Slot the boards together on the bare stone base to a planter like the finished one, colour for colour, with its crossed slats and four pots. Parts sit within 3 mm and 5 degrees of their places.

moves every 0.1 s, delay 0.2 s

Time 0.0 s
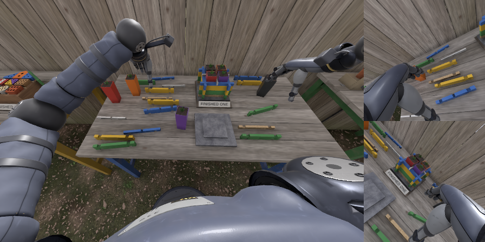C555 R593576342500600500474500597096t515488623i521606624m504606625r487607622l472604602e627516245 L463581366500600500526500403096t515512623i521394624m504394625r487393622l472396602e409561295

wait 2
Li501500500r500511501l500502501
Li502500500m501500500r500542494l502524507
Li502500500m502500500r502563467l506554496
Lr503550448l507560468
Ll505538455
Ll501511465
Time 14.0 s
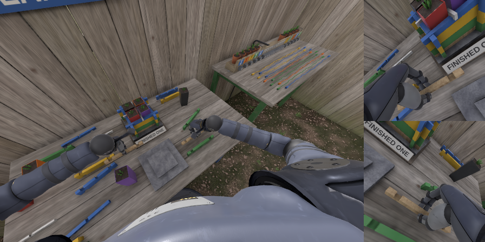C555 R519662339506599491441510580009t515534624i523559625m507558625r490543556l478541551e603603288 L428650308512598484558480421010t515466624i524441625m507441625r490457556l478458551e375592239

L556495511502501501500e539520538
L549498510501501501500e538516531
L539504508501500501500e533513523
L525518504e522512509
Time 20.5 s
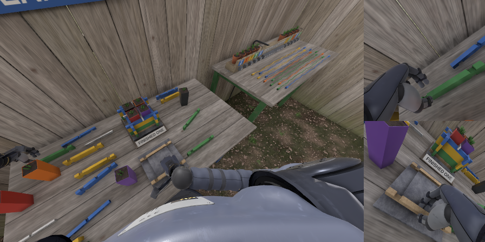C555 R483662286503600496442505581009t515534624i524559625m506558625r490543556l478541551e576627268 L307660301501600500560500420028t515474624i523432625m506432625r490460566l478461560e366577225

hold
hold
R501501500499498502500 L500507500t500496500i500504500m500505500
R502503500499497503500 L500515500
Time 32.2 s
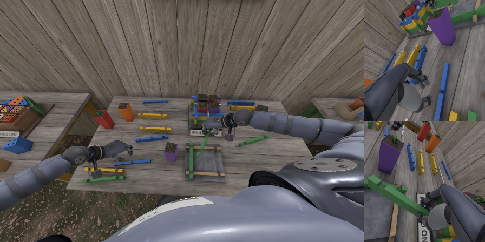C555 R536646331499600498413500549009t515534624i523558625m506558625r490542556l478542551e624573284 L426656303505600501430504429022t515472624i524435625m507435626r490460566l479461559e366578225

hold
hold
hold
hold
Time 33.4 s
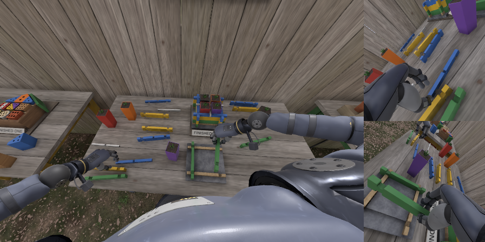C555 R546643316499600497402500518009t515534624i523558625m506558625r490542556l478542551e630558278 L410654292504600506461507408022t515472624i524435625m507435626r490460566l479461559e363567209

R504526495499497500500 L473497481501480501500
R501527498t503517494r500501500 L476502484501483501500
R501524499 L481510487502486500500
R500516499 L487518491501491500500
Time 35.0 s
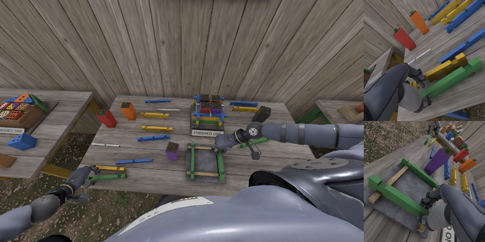C555 R550658310500600497400500502009t516534624i523558625m506558625r490543556l478542551e628565279 L392665279499599510506510401022t515472624i524435625m507435626r490460566l479461559e364562202

L500500500
hold
hold
R500500500500501500500
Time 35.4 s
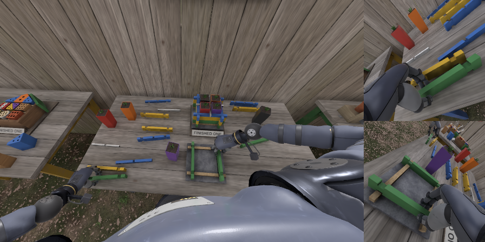C555 R550661310500600497400500502009t516534624i523558625m506558625r490543556l478542551e628567279 L392667279499599510506510401022t515472624i524435625m507435626r490460566l479461559e364564202

R500501500501502501500
R501503500
R501506500
R500508500
R500509500
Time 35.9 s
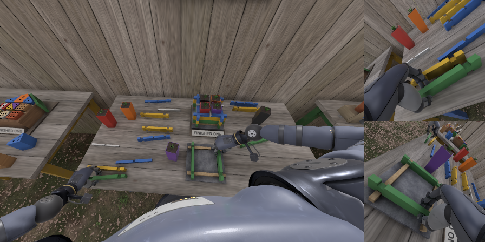C555 R550662310499600498400499504009t515534624i523558625m506558625r490543556l478542551e628567279 L392667279499599510506510401022t515472624i524435625m507435626r490460566l479461559e364564202

R499506500
R500503500
hold
R500503500
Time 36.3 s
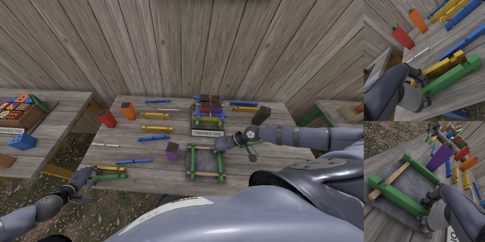C555 R550664311499600498400499504009t515533624i523557625m506557625r490543556l478542551e627569279 L392667279499599510506510401022t515472624i524435625m507435626r490460566l479461559e364564202

Rt501516495i499493498 Lm500502499
R500502500t501508498i500497499m500497499 L501501500t500496500i500505500m500506499
R500500500t500499500i500501500m500501500 L501502500m500505500
R500499500t500498500i500502500m500502500 Li500505500m500504500
Rt500497500i500503500m500503500 Lt500497500i500505500m500504500
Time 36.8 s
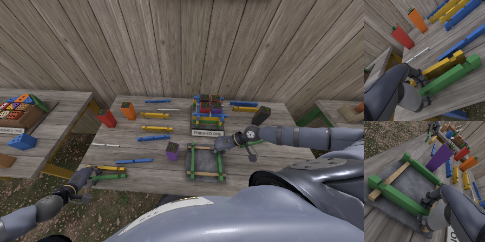C555 R550664311499600498400499504010t515533624i524558625m506558625r490543556l478542551e627569279 L392667279499599510506510401017t515470624i524437625m507438625r490460566l479461559e364564202

R501492500t500497500i500504500m500504500 Lt500497500i500505500m500505500
R502480500500501500500t500494500i500508500m500508500r500498502l500499502 L500500500t500502500m499500500
R510476503500505500500t500496500m500507500r500497504l500499503 Lt500494499i499502499m499502499
R522479507500511500500r500497504l501498506 Lt501487496i499504498m499504497r500500497l500500497
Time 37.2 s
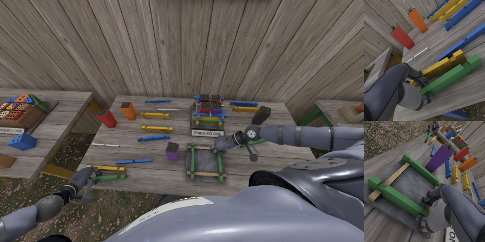C555 R550660310499600498400499504020t515528624i524563625m506563625r490543556l478541551e628565278 L392667279499599510506510401012t515469624i524443626m507442626r490460566l479461559e364564202

R536486511500518500500t500499500m500502500r500499506 Lt502482494i498506497m500507496
R548493514500524500500l500500503 Li498507497r500500497l501500497
R555497516500527500500r500501503l500500502 Li498509497m500508497r500500497l501499498
R557498518501528499500r500500502l500500502 Lt501485495l501499498
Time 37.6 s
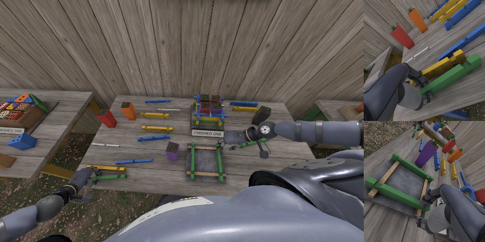C555 R562653314498600499403499525027t515526624i524568625m506568625r490540562l479539557e631554275 L392668279499599510506510401009t515466624i523442625m506442625r490460563l479461557e365565202

R556498518501528499500r500500502l501499502 L501491501r500500497l500500498
R556497517500528500500 L503477502l500500498
R556497517500528500500e504498478 L512467509500501500500r500499497l500500498
R556498516500528499500e504502477 L526464518
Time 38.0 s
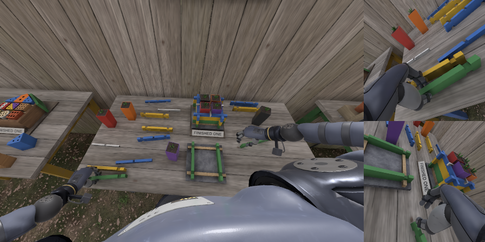C555 R587652322499600500422499563027t515526624i524568625m506568625r490540565l479539559e633542269 L392665279499599510506510401009t515466624i523442625m506442625r490460560l479460554e364563202

R554498516500528499500e503503482 L537464526500501500500r500499498l500499498
R552499516500526499500e501501491 L543466529499502499500
R542505513500521499500e501507498 L546468529
R529514509500515499500e502515499 L547468527499502499500r500499499l500499499
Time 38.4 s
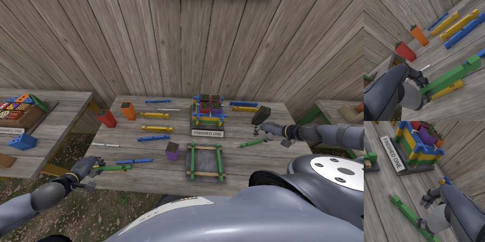C555 R611651329499600500455500589027t515526624i524568625m506568625r490540566l479539559e634542260 L404649288499599510505510401009t515466624i523442625m506442625r490459557l478459552e363561203

R516520506500509500500e502520502 L547467526
R507524503 L548468524
R502518501 L549468522499501499500r499499499
L549468521499502499500
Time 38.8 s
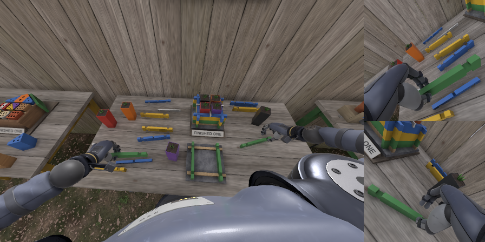C555 R622658333499600500474500596027t515526624i524568625m506568625r490540566l479539559e634548259 L425635300501600509503509400009t515466624i523442625m506442625r490458556l478458551e366578213

R499502499 L550472520
L552479519499501500500
L555489518499502500500
L559500516499502500500
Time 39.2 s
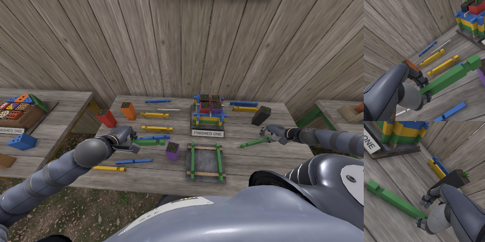C555 R623661333500600500473500596027t515526624i524568625m506568625r490540566l479539559e634552260 L448622309502600508501508400009t515466624i523442625m506442625r490457556l478458551e378597237

L560507514499501499500
R500499500 L560509512500502499500e551514536
L560510510500502499500e551510530
L561511508e552509524
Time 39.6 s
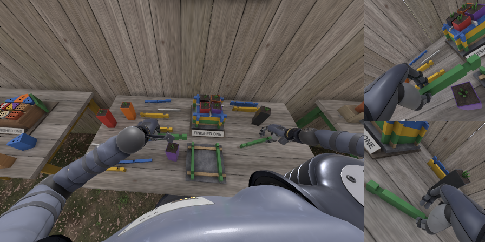C555 R622661333500600500473500596027t515526624i524568625m506568625r490540566l479539559e634552260 L473622316502600506498506400009t515466624i523442625m506442625r490457556l478458551e400608259

L561513505499501499500e552507519
L561515504499502499500
L559519502500502499500
L555524499500502499500e538494514
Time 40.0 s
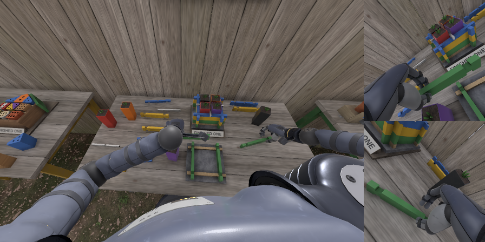C555 R623661333500600500473500596027t515526624i524568625m506568625r490540566l479539559e634552260 L500628319503600505496505400009t515466624i523442625m506442625r490457556l478458551e423612271

L541532499e519484520
L522541500e506490511
L509541500e501502498
L501534499e499507492
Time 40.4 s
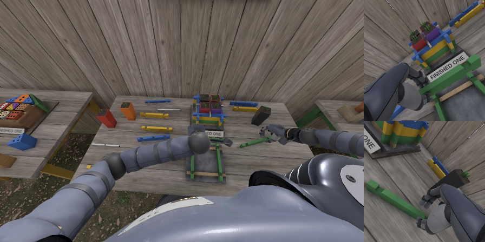C555 R622661333500600500473500596027t515526624i524568625m506568625r490540566l479539559e634552260 L521640319503600505494505400009t515466624i523442625m507442625r490457556l478458551e439610278

L499521499
L499508500
hold
L499500500
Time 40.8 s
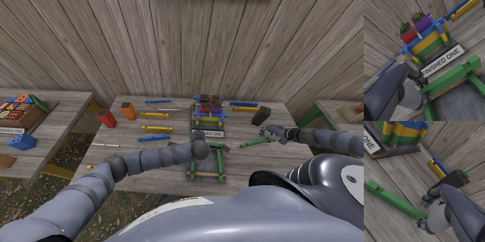C555 R623661333500600500473500596027t515526624i524568625m506568625r490540566l479539559e634552260 L523653319504600504494505400009t515466624i523442625m507442625r490457556l478458551e440611276

hold
hold
hold
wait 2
R499508499t500504500i500495500m500495500 L499501500499501500500
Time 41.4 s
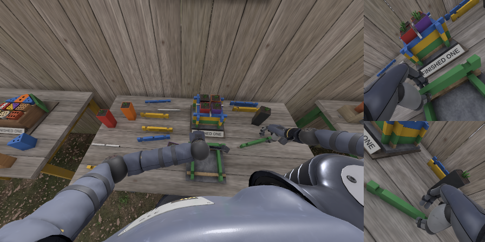C555 R623661333500600500473500596027t515526624i524568625m506568625r490540566l479539559e634552260 L523653319504600504494505400009t515466624i523442625m507442625r490457556l478458551e439612276

R499514499500501499500 L499503501
R499511500t500504500i500495500m500495500 L499507501
R500505499t500503500i500495500m500495500 L500509500
Rt500503500i500495500m500495500 L500506500
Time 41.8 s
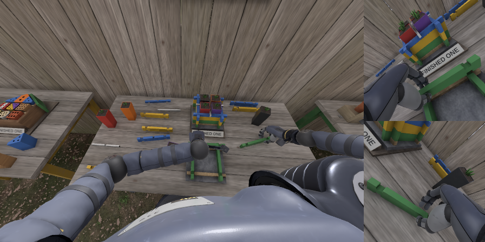C555 R622665333501600500474500597020t515529624i524563625m506564625r490540566l479539559e634554260 L523654319504600503493504400009t515466624i523442625m507442625r490457556l478458551e439612276

Rt500503500i500495500m500495500
Rt500504500i500494500m500495500
Rt500499500i500499500m500499500
Rt500502499i499499499
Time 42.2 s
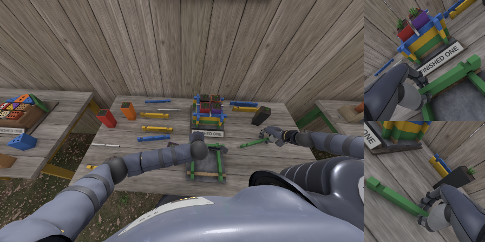C555 R622665333501600500474500597012t515531624i524558626m506559626r490540566l479539559e634556260 L523656319504600503493504400009t515466624i523442625m507442625r490457556l478458551e439612275

Rt500501499i500500499 L500502500
R500500499500500499500t501500500i500501500m500501500 L500503501
R499501499502500495500t500498500i500503500m500503500 L499505500
R498502500503500491500t500496500i500504500m500504500 L499506500
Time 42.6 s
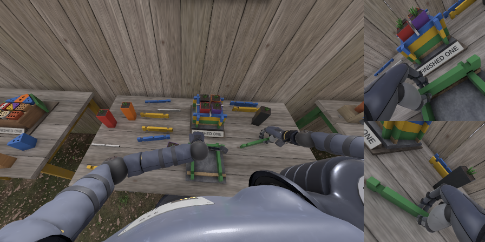C555 R622665332501600500474500597013t515531624i524558625m506558626r490540566l479539559e634555260 L523657319504600503493504400009t515466624i523442625m506442625r490457556l478458551e439612275

R498504499502500492500i500505500m500505500 L499509500
R498506500501499496500t500499500i500505500m500505500 L500510500
Rt500501500i500504500 L500507500
Ri500502500
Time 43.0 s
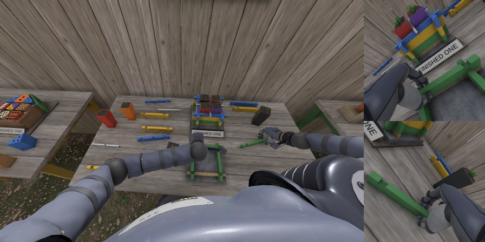C555 R622667332511599503474500597021t515527624i524563626m506563626r490540566l479539559e634554262 L523660320504600504493504400009t515466624i523442625m506443625r490457556l478458551e439613274

hold
hold
hold
R501501499500501499500t500504500i500495500m500495500 L499502500t501489497i500506498m499506498
R501502499i500494500m500494500e500496504 L499500500t500496499i500502499m500502499
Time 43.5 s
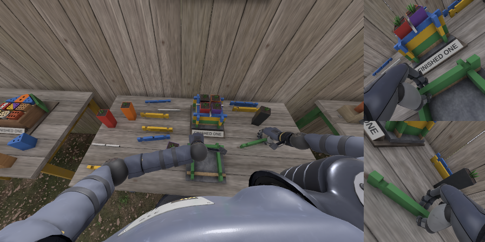C555 R622667333511599503473500596022t515528624i524566626m506566626r490540566l479539559e634555263 L523660320504600504493504400009t515466624i523443625m506443625r490457556l478458551e440613274

Rt500504501i500494500m500494500e499498504 L499500500500500501500t500501500i500499500m500499500
Rt500504500i500494499m500494499 L499498500t500502500i499498500m500498500
Rt500504500i500494500m500494500 L498487500t500503500i499497500m500497500
Rt500503499i499499499m500499499 L495476502t500504500i500496500m500496500
